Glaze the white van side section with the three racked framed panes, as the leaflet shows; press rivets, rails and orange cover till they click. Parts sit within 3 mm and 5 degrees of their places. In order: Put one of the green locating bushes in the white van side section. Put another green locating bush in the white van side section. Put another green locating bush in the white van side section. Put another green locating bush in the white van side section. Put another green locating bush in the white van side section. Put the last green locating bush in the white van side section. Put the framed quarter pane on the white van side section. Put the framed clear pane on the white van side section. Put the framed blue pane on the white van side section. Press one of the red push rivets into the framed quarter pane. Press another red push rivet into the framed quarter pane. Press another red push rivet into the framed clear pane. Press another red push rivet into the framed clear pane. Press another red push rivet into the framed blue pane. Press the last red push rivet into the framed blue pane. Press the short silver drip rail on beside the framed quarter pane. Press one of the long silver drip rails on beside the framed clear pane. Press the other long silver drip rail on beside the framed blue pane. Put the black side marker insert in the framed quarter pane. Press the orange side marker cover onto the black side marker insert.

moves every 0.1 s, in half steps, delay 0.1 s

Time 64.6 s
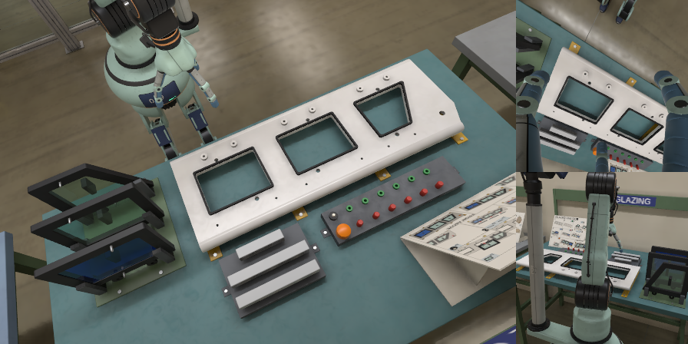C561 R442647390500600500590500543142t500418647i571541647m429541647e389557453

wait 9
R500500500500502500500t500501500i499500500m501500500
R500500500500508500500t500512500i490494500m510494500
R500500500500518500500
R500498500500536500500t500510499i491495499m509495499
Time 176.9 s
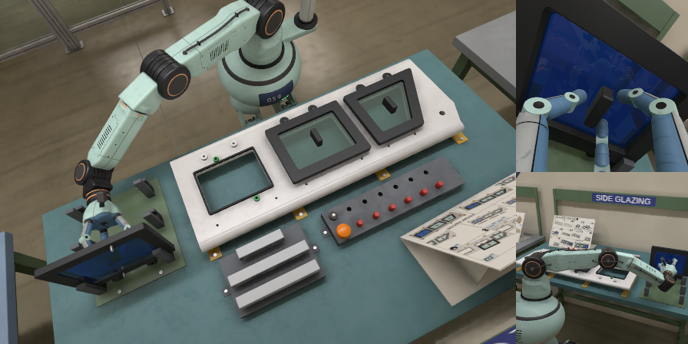C561 R390685296541500409409500459047t500468646i527516647m473516646e423649408

Rt500511500i489494500m510494500
hold
Rt500512500i489493499m510494500
Rt500503499i494496497m505497498
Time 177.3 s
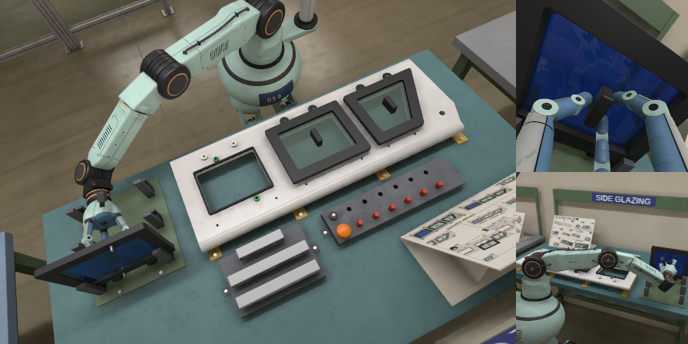C561 R390685296541500409409500459025t500479646i517510647m482510647e423649408

Rt500514493i481489489m518489490
Rt500526484i469482476m531482476
Rt500534477i465478467m535478467
Ri475479475m525479475
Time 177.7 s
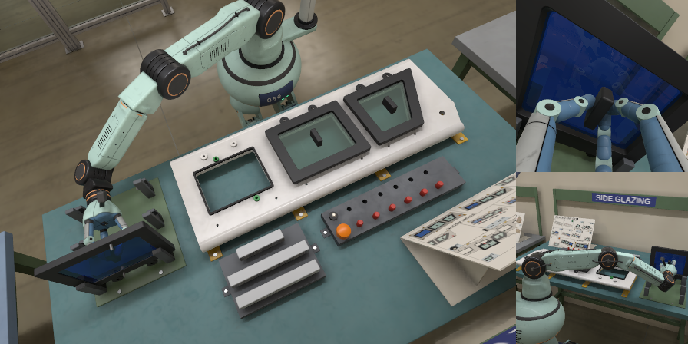C561 R390685296541500409409500459009t500482645i505508642m494508642e423649408

Ri476478476
Ri477477476m524478476
Rt500533477m523478476
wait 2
R500478500i478476476m522477476
R500454500
R500432500t500533478i479475476m528480472
R503424503
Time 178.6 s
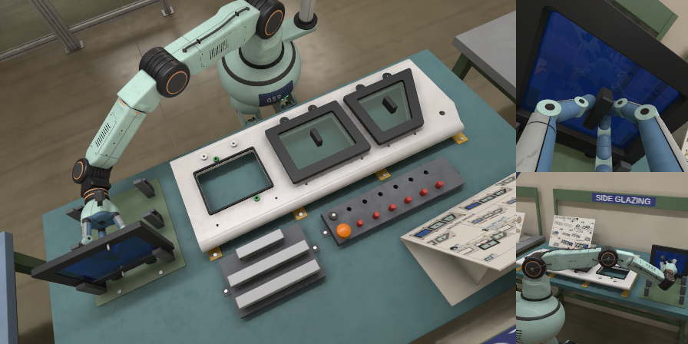C561 R390679296541500409409500459008t500482645i504508642m493507642e423644408

R510420506504500501500i480474476
R519424510511500504500
R537438518518500508500i473479471
R555458527527500512500
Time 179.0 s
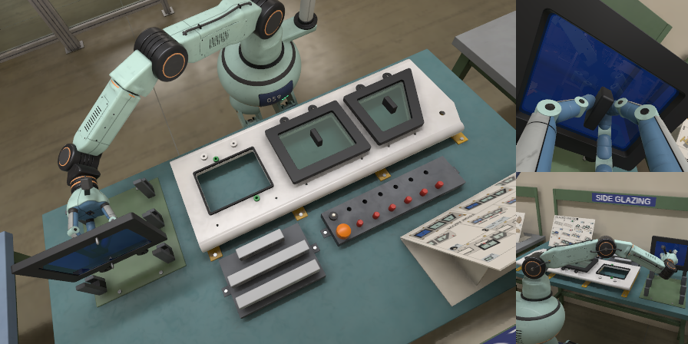C561 R393664297541506409409501459008t500482645i505508642m495508641e429626410

R564474531532500515500
R565482533532500515500i473479471
R565484533534498515500
R565484535534498515500
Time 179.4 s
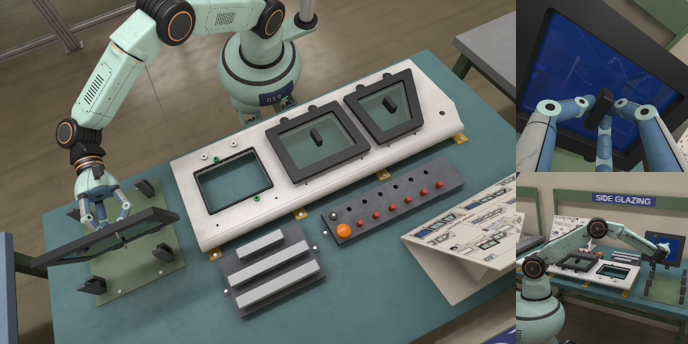C561 R406660304538531413409500460008t500482645i504508642m494508641e442604415

R563488535534498515500
R559494536534500513500
R556498539534500513500
R554502541532498515500
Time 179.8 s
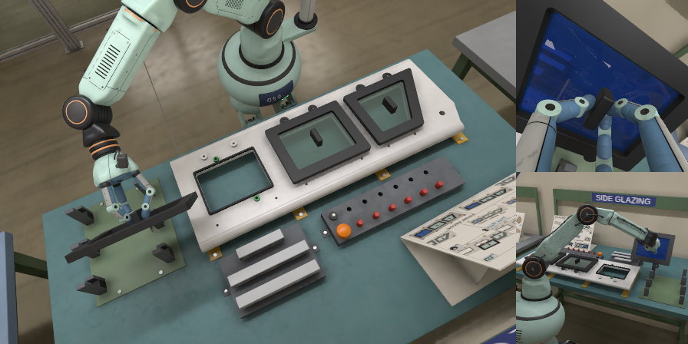C561 R420659312534556424409500460009t500482645i504508642m494508641e454591420

R553506543534498515500
R549512544534500515500
R545518547534500515500
R544520550534500513500
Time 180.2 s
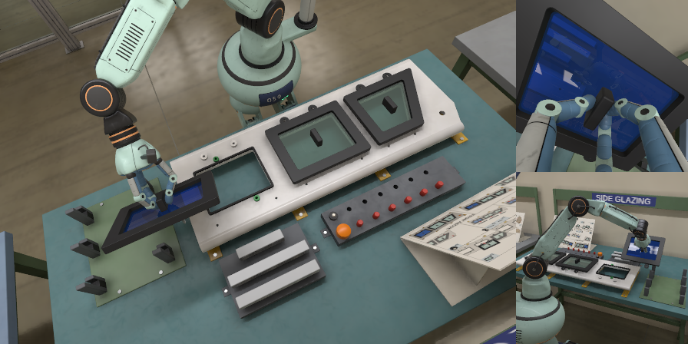C561 R430662322526576441409500459009t500482645i504508642m494508642e464584425

R542522550534500513500
R542526550534500515500
R542528550534500515500
R542526550534500515500
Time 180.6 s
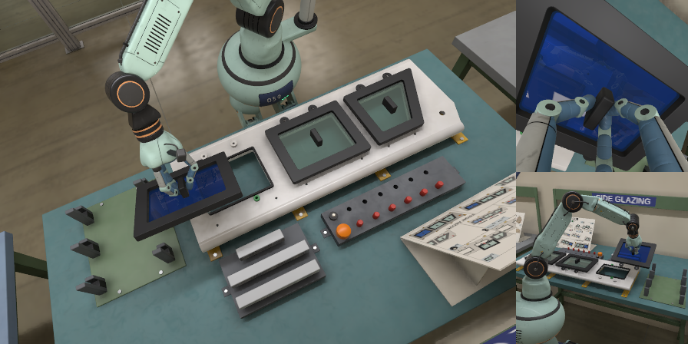C561 R439669333517591461409500459008t500482645i504508642m494508641e472581428

R544530552534500515500
R546532549534500513500
R545540545529498512500
R544548541527496510500
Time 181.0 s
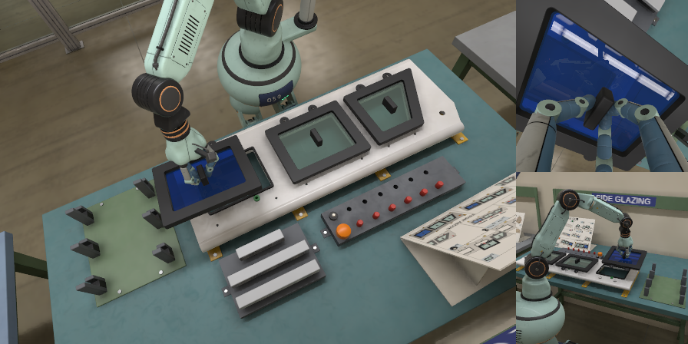C561 R448676345507599484409500459008t500482645i504508642m494508641e478580428

R542550534520496508500
R539548526515498505500
R531540520509498504500
R524532515507498503500
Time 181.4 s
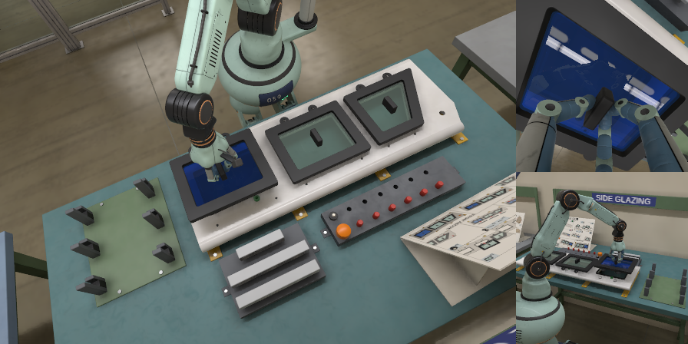C561 R457687352501600498410500457008t500482645i504508642m494508642e481582425

R514516509504498501500
hold
hold
hold
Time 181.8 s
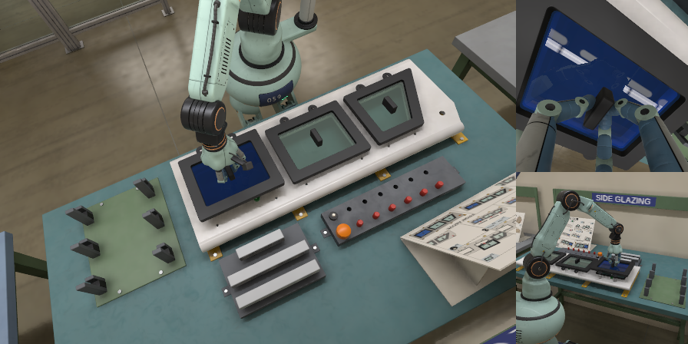C561 R459691354500600500410500456008t500482645i504508642m495508641e481582424

R500498500
R500504500
R500506500498500498500
R500506500
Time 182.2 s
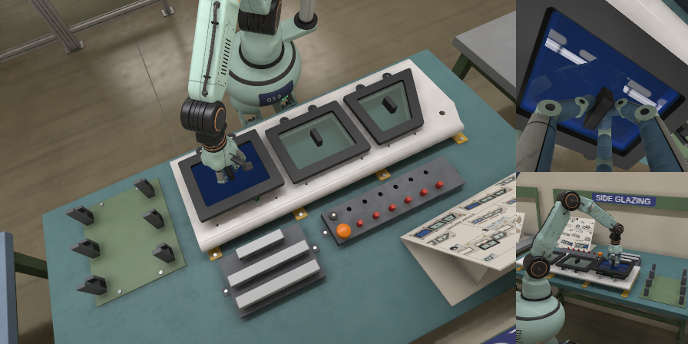C561 R459692354500600500410500456008t500482645i504508642m495508641e481583423

R500506500498500498500
R500508500
R500508500
R500506500
